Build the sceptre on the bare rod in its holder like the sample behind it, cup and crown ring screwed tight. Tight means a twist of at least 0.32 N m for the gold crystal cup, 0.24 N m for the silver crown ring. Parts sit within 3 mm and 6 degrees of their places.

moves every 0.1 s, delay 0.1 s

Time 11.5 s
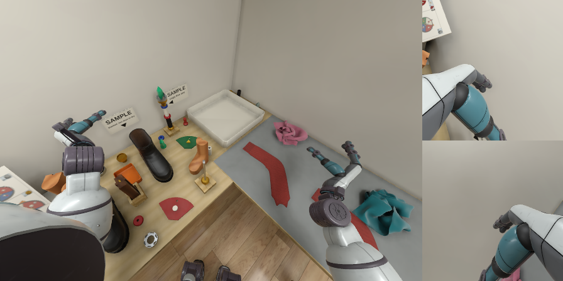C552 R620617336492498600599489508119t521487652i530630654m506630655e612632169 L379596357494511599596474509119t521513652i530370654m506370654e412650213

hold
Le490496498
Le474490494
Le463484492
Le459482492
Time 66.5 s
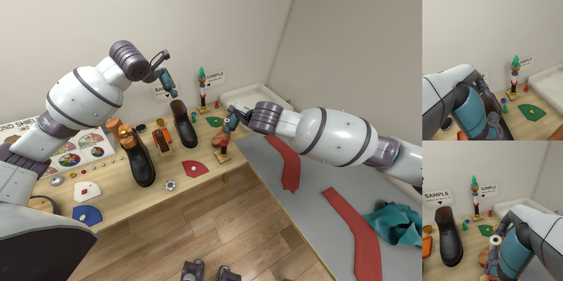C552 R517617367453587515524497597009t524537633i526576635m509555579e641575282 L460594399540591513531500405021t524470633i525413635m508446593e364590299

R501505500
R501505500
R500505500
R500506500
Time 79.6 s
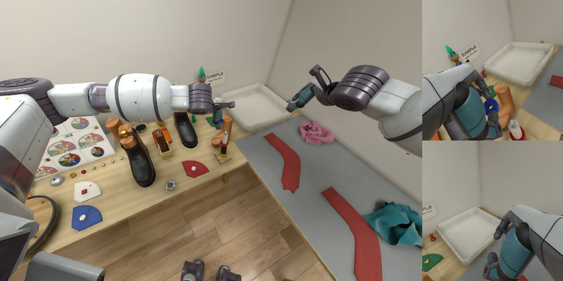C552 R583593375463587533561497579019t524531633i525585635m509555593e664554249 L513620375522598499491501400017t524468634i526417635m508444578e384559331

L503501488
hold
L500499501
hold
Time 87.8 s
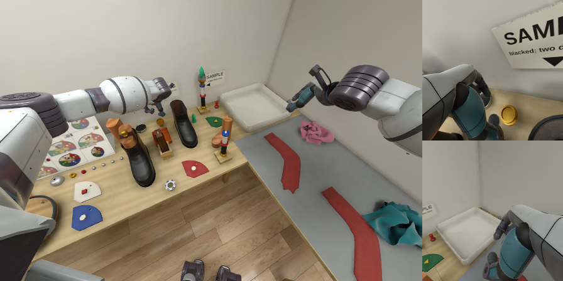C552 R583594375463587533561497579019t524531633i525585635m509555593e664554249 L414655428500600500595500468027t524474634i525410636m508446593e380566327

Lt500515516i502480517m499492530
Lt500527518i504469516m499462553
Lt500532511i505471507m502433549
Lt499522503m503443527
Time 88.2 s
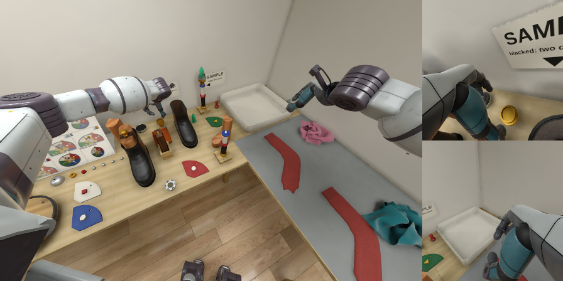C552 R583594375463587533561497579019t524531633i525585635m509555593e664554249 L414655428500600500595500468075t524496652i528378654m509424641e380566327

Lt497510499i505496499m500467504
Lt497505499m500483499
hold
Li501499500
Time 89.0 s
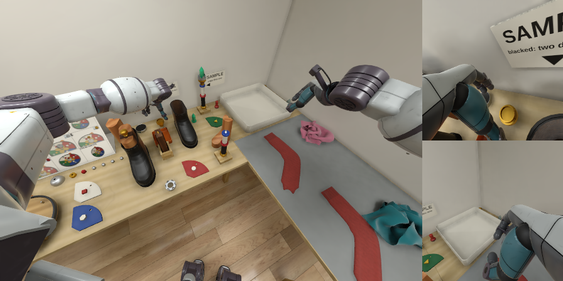C552 R583594375463587533561497579019t524531633i525585635m509555593e664554249 L414657428500600500595500468112t521511652i534380654m509377654e381567327

L502515504t500489501i500509500m500511500
L502516503i500510500m500511500
L501515503t500496498i500510500m500510500
L501515503t500494499i500506500m500505500
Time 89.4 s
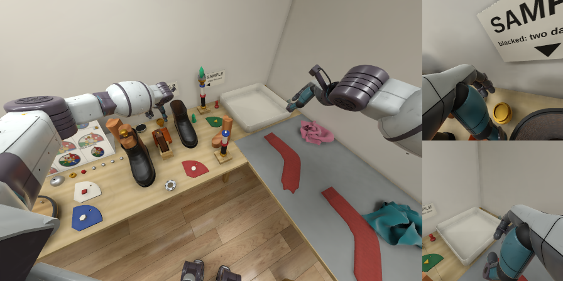C552 R583594375463587533561497579019t524531633i525585635m509555593e664554249 L415663430500600500595500468085t521498654i534393654m509391654e384570328

L501515502t500492500i500505500m500505500e507504503
L501515502m500504500
L500514502t500495500
L500514500t500496500m500502500
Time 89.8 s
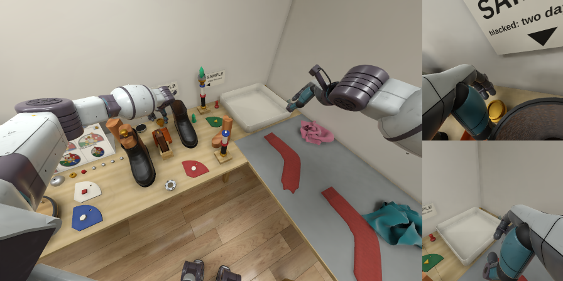C552 R583594375463587533561497579019t524531633i525585635m509555593e664554249 L415669431500600500595500468071t521490653i534399654m509398654e387572329

L500511500t500496500
L500505500t500498500i500501500m500502500
L500501500500500500500t501500500i500500501m500501500
Lt500499500i500499500m500499500
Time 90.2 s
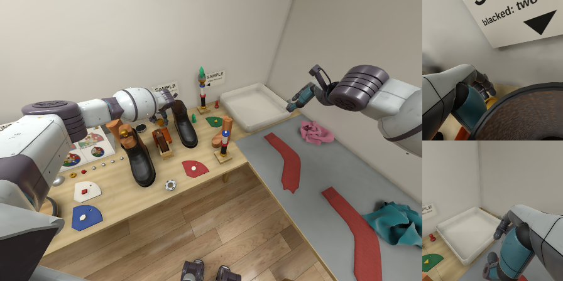C552 R583594375463587533561497579019t524531633i525585635m509555593e664554249 L415673431500600500595500468066t521486653i533400654m509400654e389575329

Lm500499500
Lt500498500i500502500m500503500
Lt500495500i500505500m500505500
Lt500495500i500505500m500505500
Lt500495500i500505500m500505500
Lt500496500i500505500m500505500
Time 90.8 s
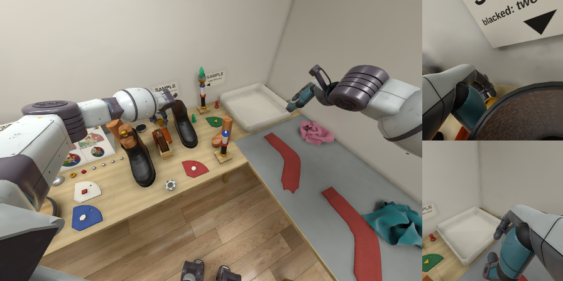C552 R583594375463587533561497579019t524531633i525585635m509555593e664554249 L415673431500600500595500468058t522482653i534403654m509404654e389575329

Lt500496500i500505500m500505500
Lt500496500i500505500m500505500
Lt500496500i500505500m500505500
Lt499500500i501500500m500501500
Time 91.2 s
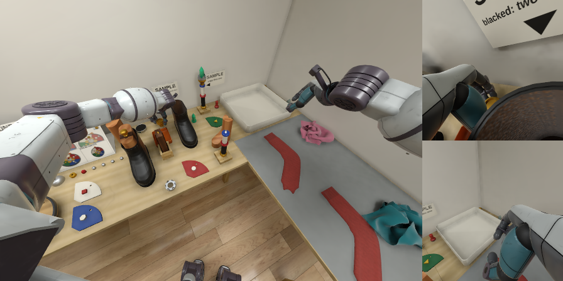C552 R583594375463587533561497579019t524531633i525585635m509555593e664554249 L415673431500600500595500468047t522478653i534410655m509410655e388575329

Lt500493499i500502499m500502499
Lt501486498i499505499m500505498
Lt501483497i499507499m500507498
L500497500i499507499
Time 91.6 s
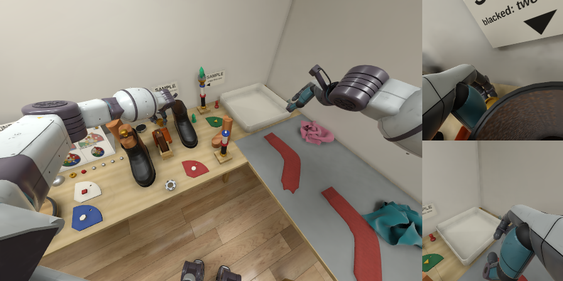C552 R583594375463587533561497579019t524531633i525585635m509555593e664554249 L415673431500600500595500468045t522476653i534410654m509411654e388575329

L500489500t501483497i499509499m499509498
L501477498
L504462493500501500500e484481497
L508453487e480477495
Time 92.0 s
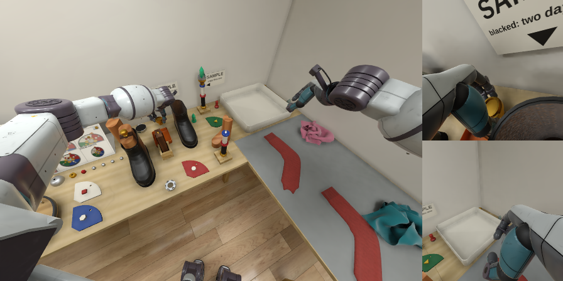C552 R583594375463587533561497579019t524531633i525585635m509555593e664554249 L416666430500600500595500468044t521475653i534411655m508412654e387573329

L512450480500502500500e478477493
L516452475499502500500e479479491
L517453472499502500500e481481491
L518454472499502500500e484481492
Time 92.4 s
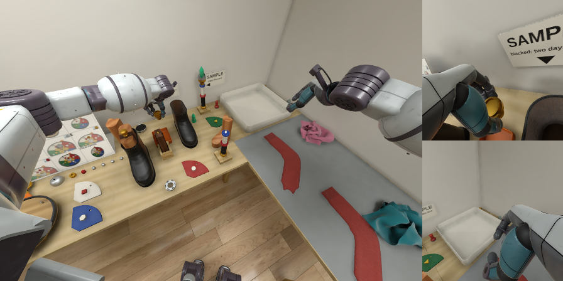C552 R583593375463587533561497579019t524531633i525585635m509555593e664554249 L421646422499600501594501465044t521475653i534411655m508412654e378564326

L519455471498503500500
L521455471498503499500
L524458471498503499500
L529461471499503500500e498487501
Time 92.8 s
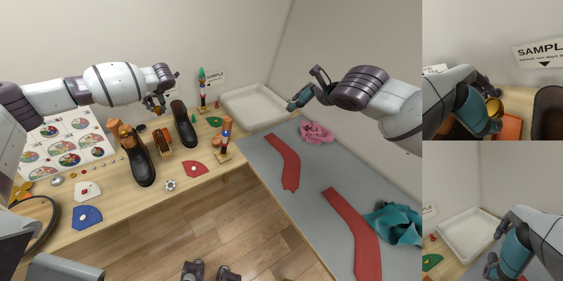C552 R583594375463587532561497579019t524531633i525585635m509555593e664554249 L429628410500600501592500461044t521475653i534411655m508412654e371557322

L535465471499503500500e504488506
L540469472498503500500e509491510
L544474472498503500500e514485514
L547479474499503500500e520473519
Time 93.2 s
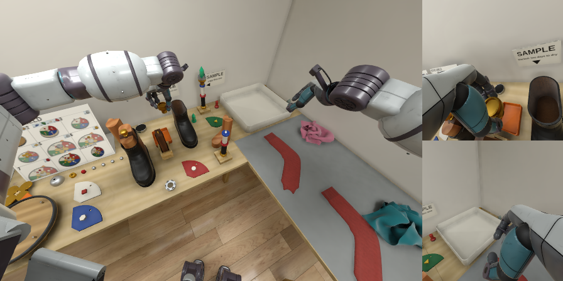C552 R583593375463587532561497579019t524531633i525585635m509555593e664554249 L443614398500600501590500457044t521475653i534411655m508412654e372552323

L549483475499503500500e526464522
L551488475498503500500e531461524
L553491477498503500500e537460525
L554494479499503500500e543458525
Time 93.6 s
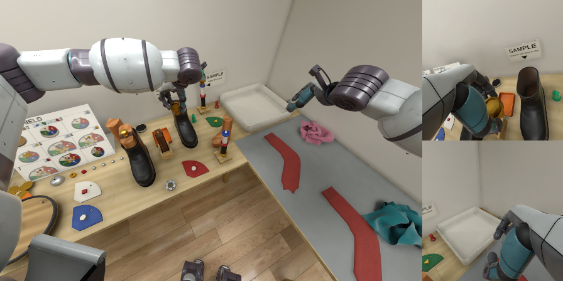C552 R584594375463587532561497579019t524531633i525585635m509555593e664554249 L463607388500600501589501453044t521475653i534411655m508412654e381540332

L555497479499503500500e548457524
L555499480e554456522
L554499480499502500500e553468519
L554498481499503500500e552479516
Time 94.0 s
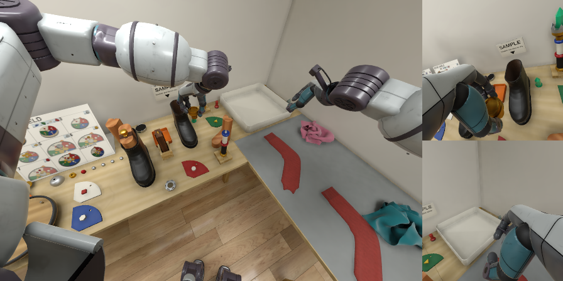C552 R583593375463587532561497579019t524531633i525585635m509555593e664554249 L485607379499600500587501451044t521475653i534411655m508412654e400523341

L553500480499503499500e553481513
L552502481e552486511
L547505482500502500500e547497510
L538510485e537508509
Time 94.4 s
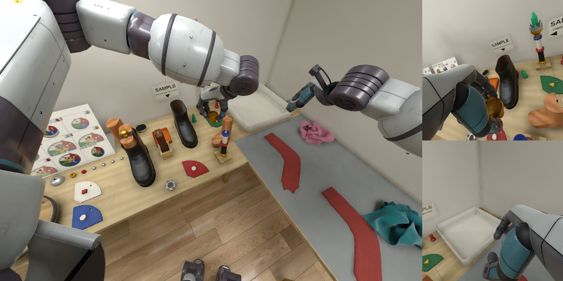C552 R583594375463587533561497579019t524531633i525585635m509555593e664555249 L506607372500600500585500448044t521475653i534411655m508412654e422515347

L522513492e522509506
L509512498e510506502
L501507500
hold
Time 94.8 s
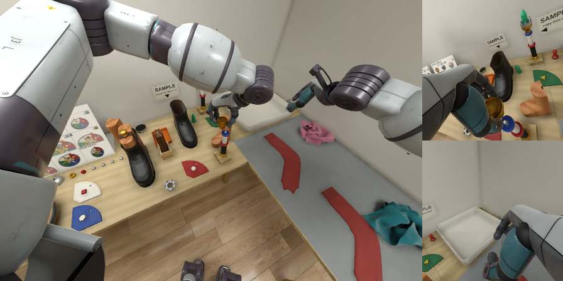C552 R583593375463587533561497579019t524531633i525585635m509555593e664555249 L514612368499600500585501447044t521475653i534411655m508412654e433517350

hold
hold
L501500500
hold
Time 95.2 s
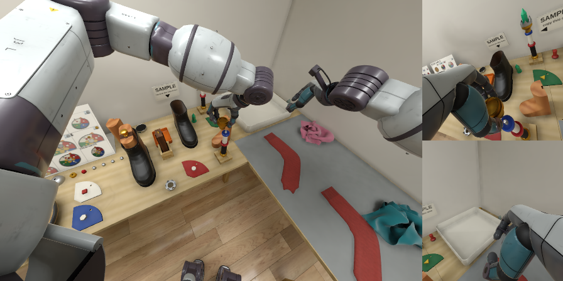C552 R583594375463587533561497579019t524531633i525585635m509555593e664555249 L515612368499600500585500447044t521475653i534411655m508412654e433518350

hold
L500500500
hold
hold
L506500497501500500500
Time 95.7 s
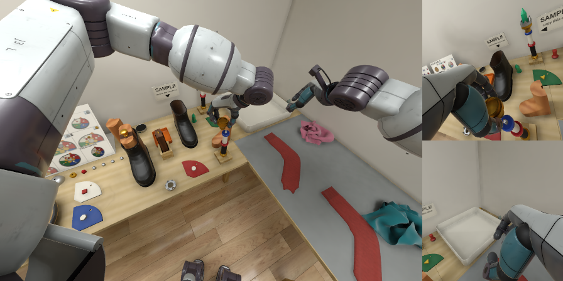C552 R584594375463587533561497579019t524531633i525585635m509555593e664554249 L515612368499600500585500447044t521475653i534411655m508412654e434518350

L511501494
L512503493501500501500
L509505495501500501500
L505504498
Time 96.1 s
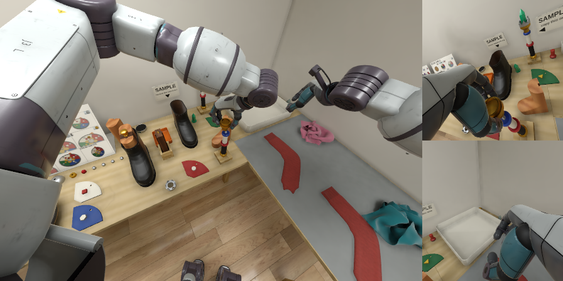C552 R584594375463587532561497579019t524531633i525585635m509555593e664554249 L518613367499600501585501447044t521475653i534411655m508412655e437519350

L501502499
hold
hold
L500500500
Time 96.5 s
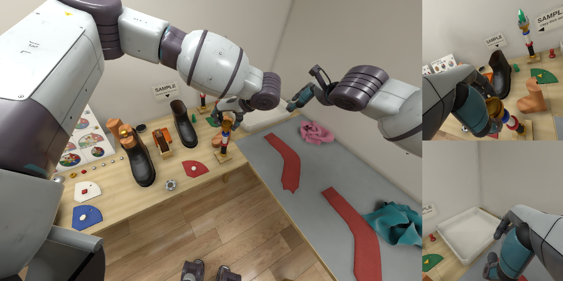C552 R583594375463587533561497579019t524531633i525585635m509555593e664554249 L519614366499600502585502447044t521475653i534411655m508412655e439520351

hold
L500501500501500500500
L500502500
L500503500
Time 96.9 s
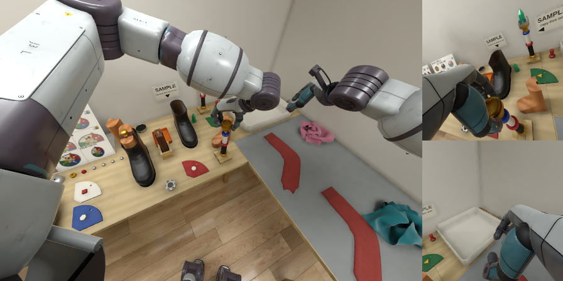C552 R583594375463587533561497579019t524531633i525585635m509555593e664554249 L519614366499600502585502447044t521475653i534411655m508412655e438520351

L500503500
L500504500
L500505500
L500505500
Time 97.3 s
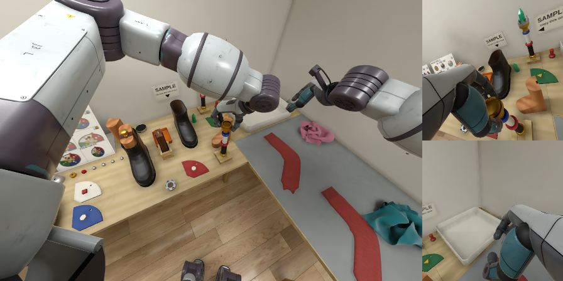C552 R584594375463587533561497579019t524531633i525585635m509555593e664554249 L519616366499600502585502447044t521475653i534411655m508412655e439521351

L500504500
L500500500t502484497i499509498m501508498
hold
hold
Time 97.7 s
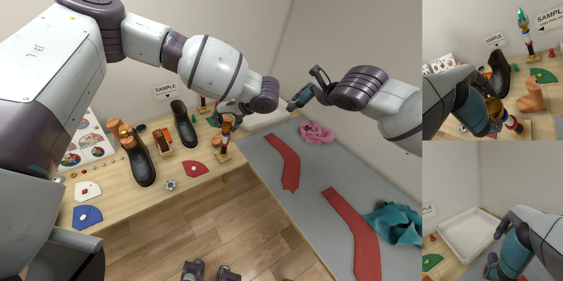C552 R584594375463587533561497579019t524531633i525585635m509555593e664555249 L519617366499600503585502447044t521475653i534411655m509412655e439521351

hold
hold
hold
L500500500500513501500
L500500501500528501500
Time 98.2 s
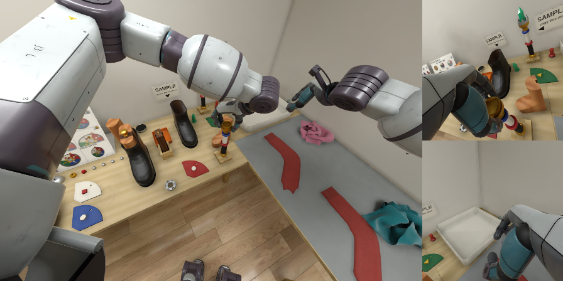C552 R583594375463587533561497579019t524531633i525585635m509555593e664554249 L519616366499600502584502446044t522476653i534411655m510412655e439521351

L500500501500543500500e470482494
L499500500500552500500
L499500499500557500500e449482487
L499500500500558500500e444486484
